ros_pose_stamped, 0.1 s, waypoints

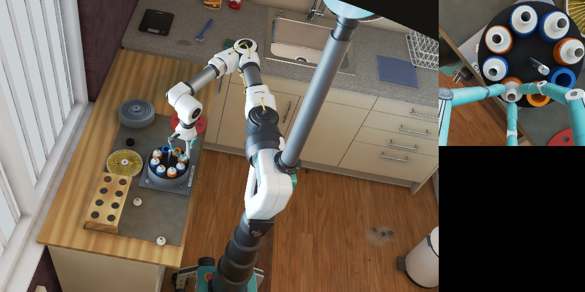R 270 -321 119, 0 0 -100, 25 -97 0, 23, tips 0 -18 198, 16 9 199, -15 9 199. Base. Camera 387 827 1610, -14 -62 -77, -99 5 14
pose: {position: {x: 0.2705, y: -0.3210, z: 0.1188}, orientation: {x: 0.992, y: 0.127, z: 0.000, w: 0.000}}
gripper: {position: 0.0232}
thumb: {thumb_x: 0.0000, thumb_y: -0.0181, thumb_z: 0.1982}
index: {index_x: 0.0155, index_y: 0.0090, index_z: 0.1986}
middle: {middle_x: -0.0153, middle_y: 0.0092, middle_z: 0.1987}
base: {forward: 0.0000, left: 0.0000, turn_left: 0.000}

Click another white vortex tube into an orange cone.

pose: {position: {x: 0.2705, y: -0.3195, z: 0.1398}, orientation: {x: 0.992, y: 0.126, z: 0.002, w: -0.003}}
gripper: {position: 0.0261}
thumb: {thumb_x: 0.0000, thumb_y: -0.0195, thumb_z: 0.1992}
index: {index_x: 0.0163, index_y: 0.0097, index_z: 0.1994}
middle: {middle_x: -0.0173, middle_y: 0.0102, middle_z: 0.1997}
base: {forward: 0.0000, left: 0.0003, turn_left: 0.000}
